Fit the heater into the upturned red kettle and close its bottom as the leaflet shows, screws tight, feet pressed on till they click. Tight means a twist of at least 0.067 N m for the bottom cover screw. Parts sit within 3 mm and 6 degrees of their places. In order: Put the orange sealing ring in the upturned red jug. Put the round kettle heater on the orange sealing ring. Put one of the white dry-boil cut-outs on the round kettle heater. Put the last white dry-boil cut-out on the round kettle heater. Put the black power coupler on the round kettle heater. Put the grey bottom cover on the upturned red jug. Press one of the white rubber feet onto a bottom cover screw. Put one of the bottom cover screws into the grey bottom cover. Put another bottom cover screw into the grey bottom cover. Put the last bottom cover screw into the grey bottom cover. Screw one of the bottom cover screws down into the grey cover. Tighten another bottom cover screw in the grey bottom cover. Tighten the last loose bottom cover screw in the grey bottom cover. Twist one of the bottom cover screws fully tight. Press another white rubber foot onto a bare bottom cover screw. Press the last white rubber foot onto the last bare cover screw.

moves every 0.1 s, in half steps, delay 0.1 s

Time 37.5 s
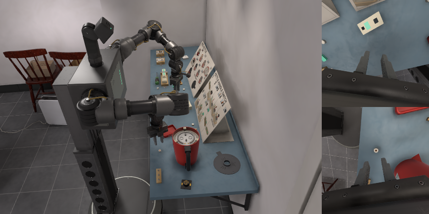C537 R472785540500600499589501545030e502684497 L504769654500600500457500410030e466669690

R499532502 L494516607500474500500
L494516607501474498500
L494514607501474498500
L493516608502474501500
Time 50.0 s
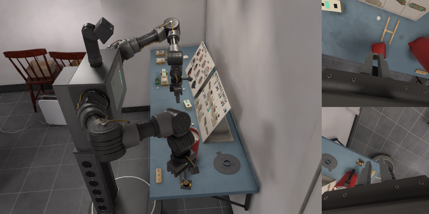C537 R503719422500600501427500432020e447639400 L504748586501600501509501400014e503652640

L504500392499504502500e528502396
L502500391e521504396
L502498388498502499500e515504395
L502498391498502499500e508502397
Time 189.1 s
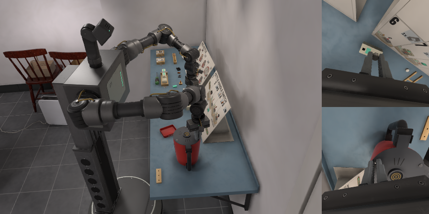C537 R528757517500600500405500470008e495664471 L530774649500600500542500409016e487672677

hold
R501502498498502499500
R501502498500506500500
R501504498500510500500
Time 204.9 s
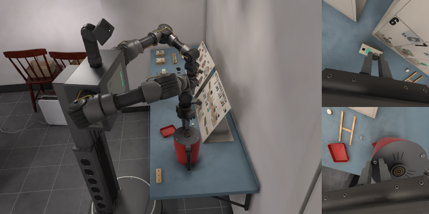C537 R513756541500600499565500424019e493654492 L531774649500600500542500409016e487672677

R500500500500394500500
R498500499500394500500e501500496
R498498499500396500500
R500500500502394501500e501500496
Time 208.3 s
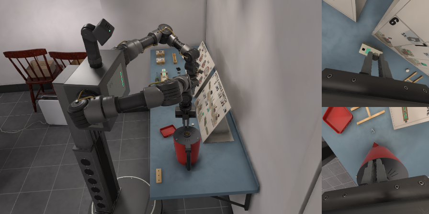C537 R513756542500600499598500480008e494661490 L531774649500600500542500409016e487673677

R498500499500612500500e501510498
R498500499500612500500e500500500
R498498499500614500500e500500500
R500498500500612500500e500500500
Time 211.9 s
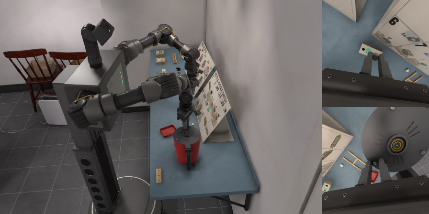C537 R513756542499600500465500406019e493655493 L531774649500600500542500409016e487672677

R500500500500394500500e500500500
R498498499500396500500e501502498
R498500499500396500500e501502496
R500500500500396500500e500502500
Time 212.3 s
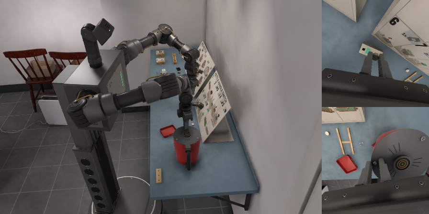C537 R513756542500600499532500405019e492654493 L531774649500600500542500409016e487672677

R500500500500396500500e500500500
R500500500500396500500e501500496
R500500500500394500500e500500500
R500500500500394500500e500500500
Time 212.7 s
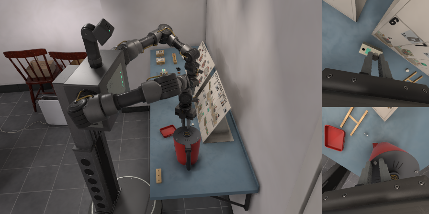C537 R513756542500600499593499464019e492655493 L531774649500600500542500409016e487673677

R500498500500396500500e501500496
R498500499502404501500
R500500500500440500500
R500498500500478500500
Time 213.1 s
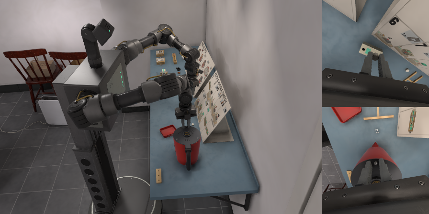C537 R513756542501600500596500527019e492653493 L531774649500600500542500409016e487673677

hold
hold
R500502500
R500502500500500500488
hold
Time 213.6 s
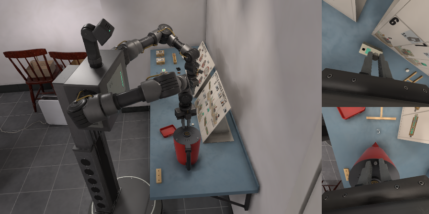C537 R513756542500600500596500529019e492653493 L531774649500600500542500409016e487672677

hold
hold
R500500500500508500500
R500500500500544500497
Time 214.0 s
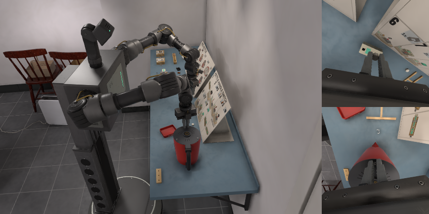C537 R513756542500600500596500529008e492653493 L531774649500600500542500409016e487672677

R500500500500582500500
R500500500500600500500
R500500500500602500500
R499500502500604500500
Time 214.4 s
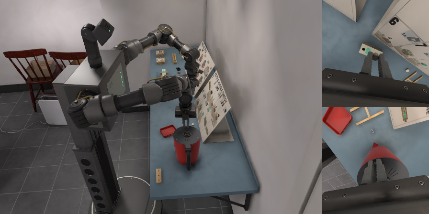C537 R513756542500600499596500470008e494659491 L531774649500600500542500409016e487672677

R499500502500606500500
R499500502500604500500
R497500501500604500500e503514492
R497500501500604500500e502506494
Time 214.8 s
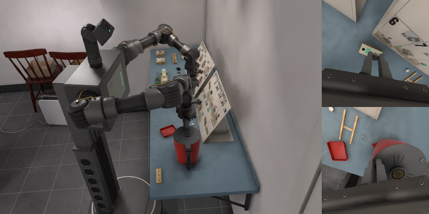C537 R514756542500600499547499412008e494664489 L531774649500600500542500409016e487672677

R497500501500602500500e500500500
R500500500500604500500e500502500
R500500500500604500500e500498500
R499500502500606500500e500500500
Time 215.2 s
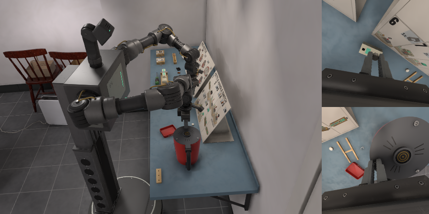C537 R513756542500600500482499402008e494664489 L531774649500600500542500409016e487672677

R499500502500604500500e500500500
R499500502500604500500e499496502
R499500502500606500500e501498496
R499500502500604500500e500500500
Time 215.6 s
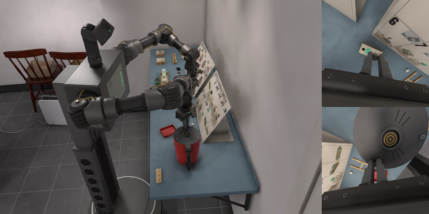C537 R513756542500600500418500443008e494664489 L531774648500600500542500409016e487673677

R499500502500602500500e500500500
R500500500500602500500e500500500
R500500500500606500500e502506494
R500500500500606500500e502504494
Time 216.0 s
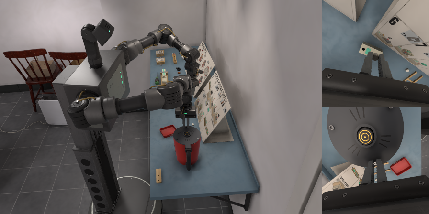C537 R513756542500600500401500516008e494664489 L531774649500600500542500409016e487673677

R498500499500606500500e500502500
R498500499500604500500
R498500499500598500511e500502500
R498500499502562501500
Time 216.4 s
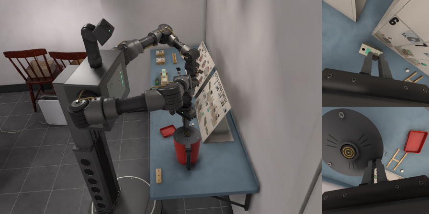C537 R514756542500600500441500581008e495666489 L531774649500600500542500409016e487673677

R498500499500524500500
R500500500
R500500500500494500500
R500500500500458500500e499486502
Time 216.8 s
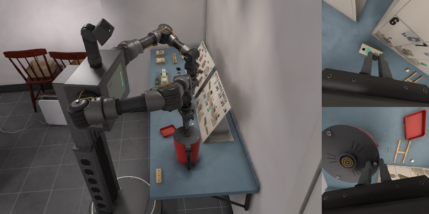C537 R513756542500600500465500594019e495665489 L531774649500600500542500409016e487672677

R500500500500420500500
R500498500500402500500e495468511
R498500499500400500500
R498500499500400500500
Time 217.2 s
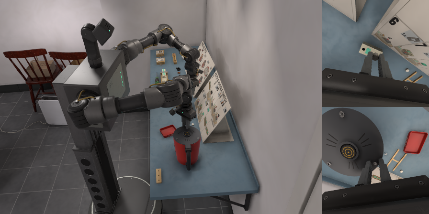C537 R513756542500600500425500567019e494661490 L531774649500600500542500409016e487672677

R500500500500400500500
R501500498500400500500e494474513
R500498500502398501500e496484509
R499498502500400500500
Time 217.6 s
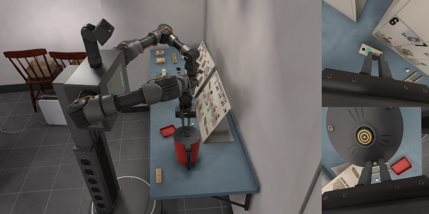C537 R514756542500600500400500498019e493656492 L531774649500600500542500409016e487672677

R500500500500400500500e499498502
R498500499500400500500
R499500497500402500500e501500496
R500500500500400500500e502506497
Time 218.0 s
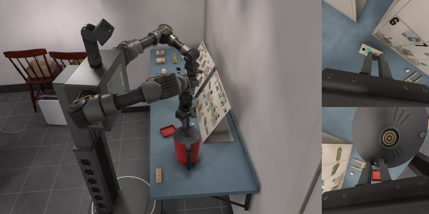C537 R513756542500600500435499424019e492654493 L531774649500600500542500409016e487672677

R500500500500400500500e501504498
R500500500500400500500e501502496
R500500500500404500500
R500500500500442500500
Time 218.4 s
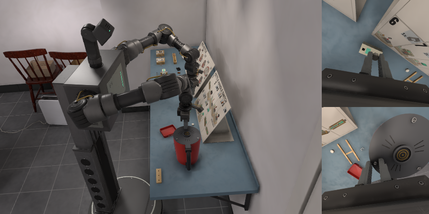C537 R513756542500600499494499400019e493655493 L531774649500600500542500409016e487673677

R498498499500480500500
R498500499
hold
hold
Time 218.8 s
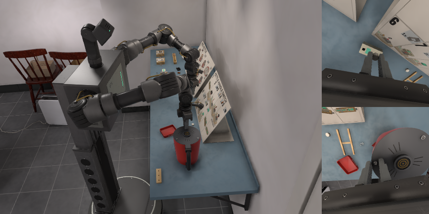C537 R513756542500600499520499402019e492654494 L531774649500600500542500409016e487673677

R500502500
R500502500
R500504500
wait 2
R500502500500500500493
hold
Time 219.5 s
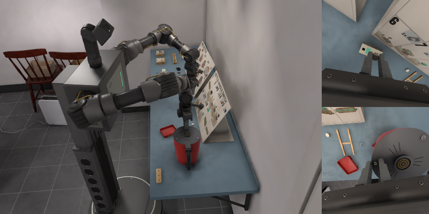C537 R513757542500600499520500402019e492654494 L531774649500600500542500409016e487672677

hold
R501502498500500500495
R501502498
R500502500500500500497
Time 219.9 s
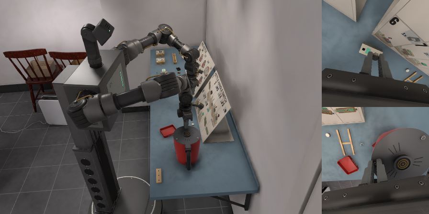C537 R513756542500600500520500402008e492654494 L531774649500600500542500409016e487673677

hold
R500504500
R500504500500506500500
R500502500500538500500
R500502500500574500500
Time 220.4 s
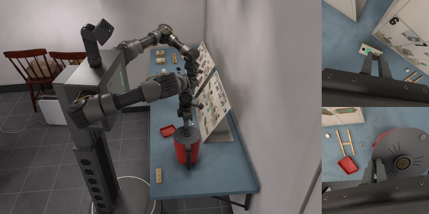C537 R513757542500600499515499401008e492654494 L531774649500600500542500409016e487672677

R500502500500592500500
R500502500500590500500
R500502500500562500500
R500502500500532500500
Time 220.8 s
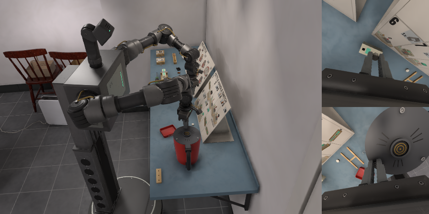C537 R513757542500600500456499410008e494659491 L531774649500600500542500409016e487673677

R500502500500516500500
R500502500500514500497
R500502500500514500500
R500502500500514500500
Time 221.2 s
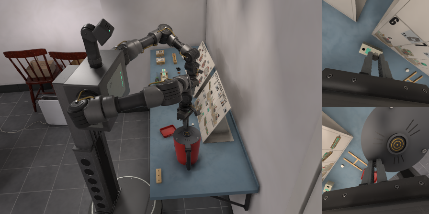C537 R513757542500600500444499417008e494661491 L531774649500600500542500409016e487673677

R500502500500514500500
R500502500502514501500
R501502498502514501500
R501502498500514500500
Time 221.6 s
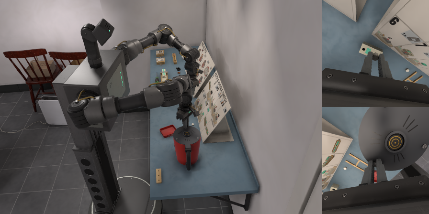C537 R513757542499600500437500422008e494662490 L531774649500600500542500409016e487673677

R501502498498514499500
R501504498500514500500
R501502498500514500500
R501502498500514500500
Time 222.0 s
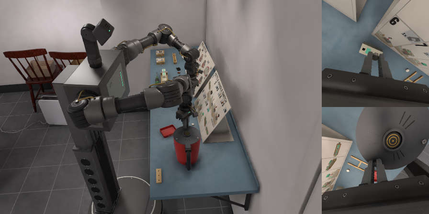C537 R513757542500600500429500430008e494663490 L530774649500600500542500409016e487673677

R501502498500512500500
R501504498500514500500
R501502498500514500500
R500502500500514500500
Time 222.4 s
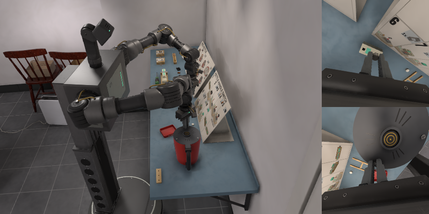C537 R513757542500600500423500436008e494663489 L530774649500600500542500409016e487673677

R500502500500514500500
R500502500500514500500
R500502500500514500500
R500504500500512500500
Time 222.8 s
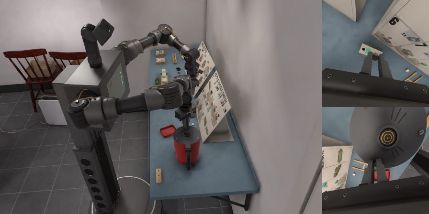C537 R513757542500600500417500444008e494664489 L531774649500600500542500409016e487673677

R501502498500512500500
R501502498500512500500
R501502498500510500500
hold
